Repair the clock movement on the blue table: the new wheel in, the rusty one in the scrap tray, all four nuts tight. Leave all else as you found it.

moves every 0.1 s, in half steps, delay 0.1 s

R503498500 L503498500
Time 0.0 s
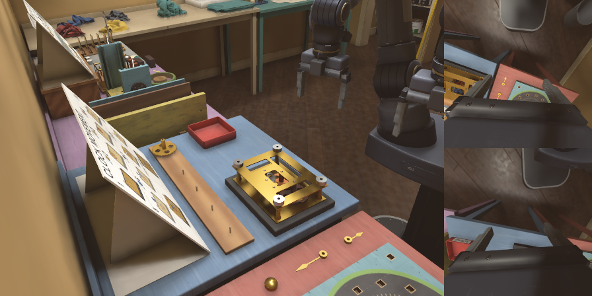C534 R560605459500600500574500433110e611524514 L593593385500600500574500433110e670526397

B504499496
B514495485
R500500500 L500500500 B529490471
B542485458
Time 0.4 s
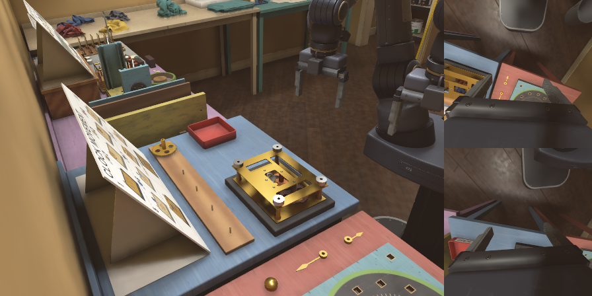C534 R557604461500600500572500431110e609523514 L588592386500600500572500431110e667526395

B550482449
B556479442
B556479441
B554480444
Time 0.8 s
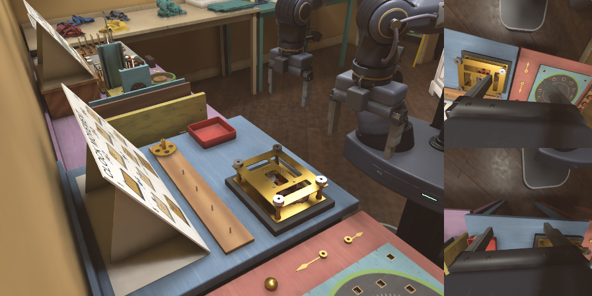C534 R536605468500600500561500421110e598523513 L556593389500600500561500421110e638526387

B547482451
B535487463
B522492476
hold
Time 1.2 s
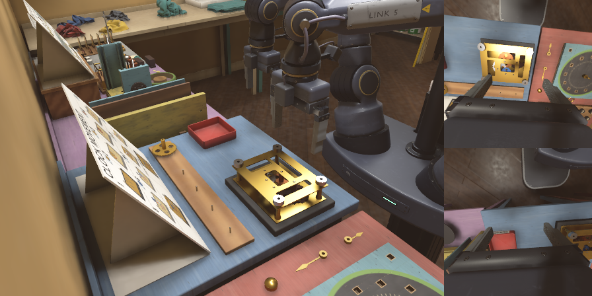C534 R521605477500600500550500413110e587524514 L530593396500600500550500413110e609526384

hold
hold
hold
hold
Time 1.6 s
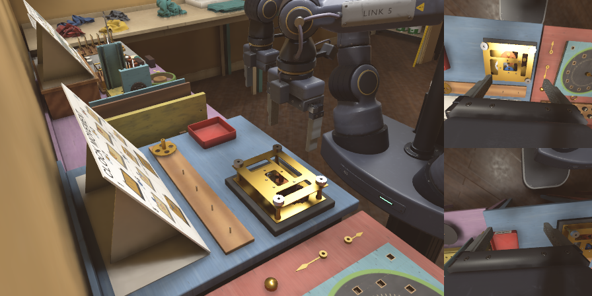C534 R521604478500600500549500413110e586524514 L529593397500600500549500413110e606526384

hold
hold
R500498490500516500460 L506498499500516500460
R495498476500536500460 L508500499500536500460
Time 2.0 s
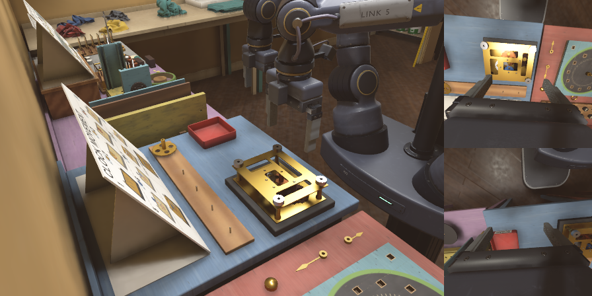C534 R520605477500600500548500412110e586523514 L528593397500600500548500413110e605526384

R490500453500564500460 L512500497500564500460
R484500431500590500460 L517498497500590500500
R478498415502606501460 L520498497500604500460
R476498408502610501463 L522498497500606500460
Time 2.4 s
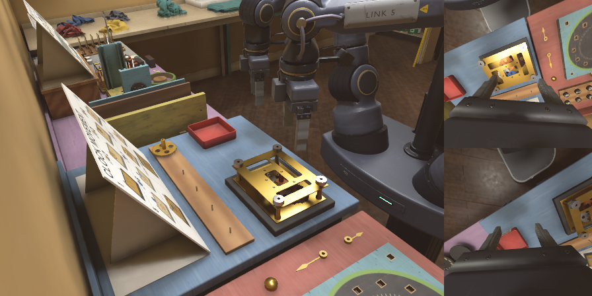C534 R517605466501600500499500400070e579523511 L531593397500600500499500400081e607526381

R475498402499614502500 L524498498500610500462
R476498401499616502500 L526498499500612500500
R475498399499616502500 L524498498500614500500
R472500395499618502500 L525500496500616500500
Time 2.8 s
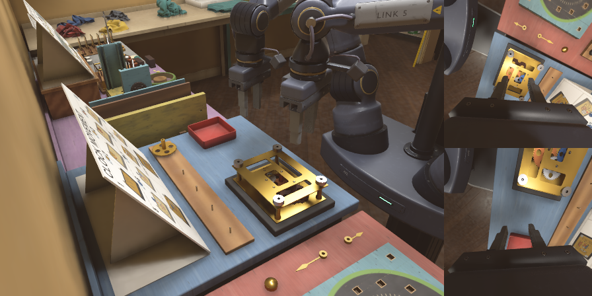C534 R511605446501600501426501432037e564524503 L535593396500600500428500431037e610526376

R472508395499620502500 L524500498500616500500
R475520399500618500500 L526500499500616500500
R476538411499612502500 L524510498500614500500
R480552423499604502500 L524522498500612500500
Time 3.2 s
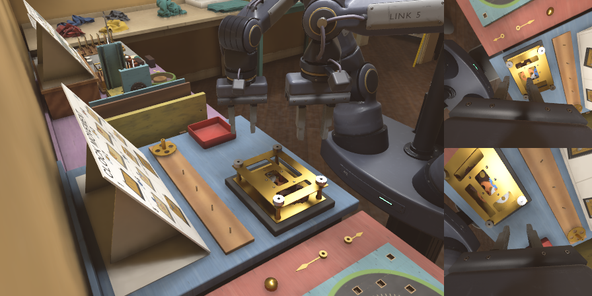C534 R505608425501600501400501510036e551527487 L540593396500600500400500507036e613527371

R487548443499584502500e501508414 L524546498500614500500
R493532465499554502500e533496410 L524566498500612500500
R497512483499528502500e537494436 L524578498500610500500
R498502496499512502500e517498470 L520578500500604500500
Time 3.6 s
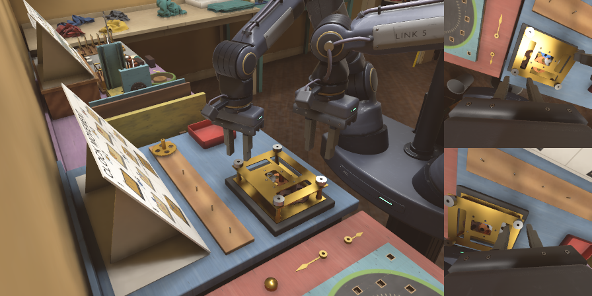C534 R503616414501600500419500558036e551529469 L544604395500600500436500577036e615528366

R499500502 L513564502500582500500
L509544502500556500500
R502498501 L506520499500528500500
L504506501500512500500
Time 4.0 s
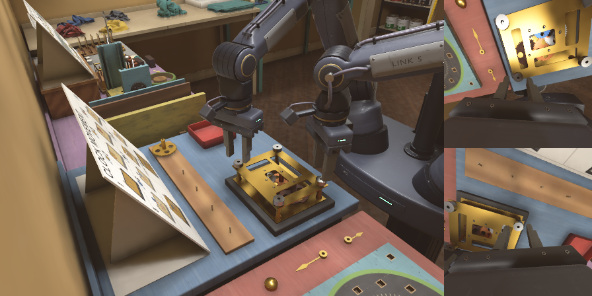C534 R502617414500600500420500561036e554529465 L547616395500600500484500599036e612531361

L502500501
hold
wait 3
R503498502 L503498502
hold
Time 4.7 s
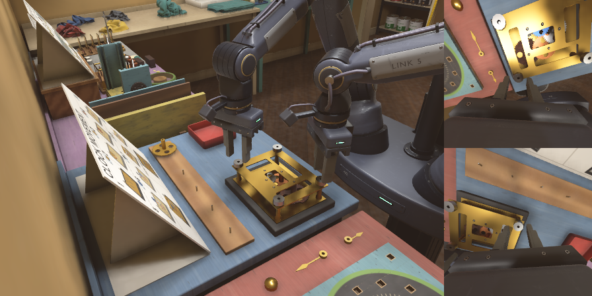C534 R502616414500600500420500560036e553529466 L547617395500600500487500599036e612531361

hold
L502498501
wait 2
R502504501 L502504501
R503512502 L502512501
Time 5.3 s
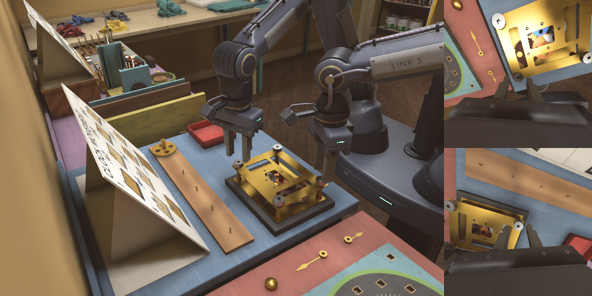C534 R502616414500600500420500560036e554529466 L547616395500600500486500599036e612531361

R503520502e503502485 L502518501
R502522501e505504479 L502522501
R502520501e504504481 L502520501
R502514501500500500464e503504485 L503514500502500501464
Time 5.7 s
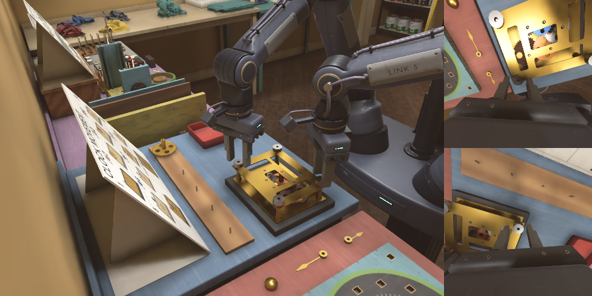C534 R502621414500600500420500560036e554529463 L547621395500600500487500599036e611532360

R502506501 L500506500
L500502500
L502500501
hold
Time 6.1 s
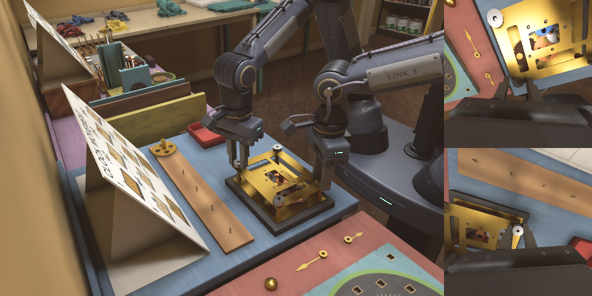C534 R502622414500600500420500560022e555529462 L547622395500600501486499599036e610533360

hold
hold
hold
hold
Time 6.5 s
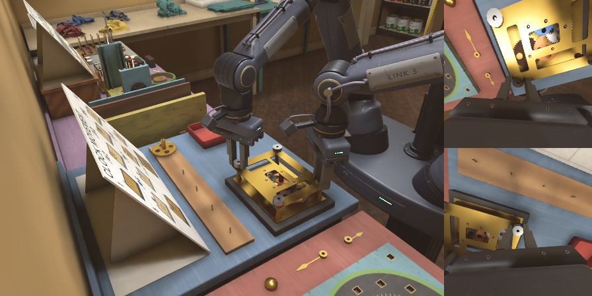C534 R502622414500600500420500560021e555529462 L547622395500600501486499599023e610533360

hold
R502498501500496500500 L502498501500496500500
R503498500500460500500 L502498501500460500500
R502498501500412500500 L502498501500412500500
